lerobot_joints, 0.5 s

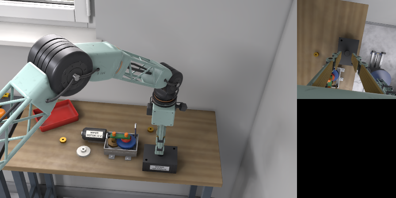R joints 42 54 72 0 53 48, 743 -640 112, 0 0 -100, -100 0 0, 46. Torso joints 143. Camera -290 -601 1237, 76 1 -65, 6 -100 5
{"j1.pos": 41.9, "j2.pos": 54.3, "j3.pos": 72.3, "j4.pos": 0.1, "j5.pos": 53.4, "j6.pos": 48.0, "grip.pos": 26, "t1.pos": 143.3}

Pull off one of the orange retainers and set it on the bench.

{"j1.pos": 35.7, "j2.pos": 50.6, "j3.pos": 76.0, "j4.pos": 0.0, "j5.pos": 53.5, "j6.pos": 54.3, "grip.pos": 18, "t1.pos": 143.1}
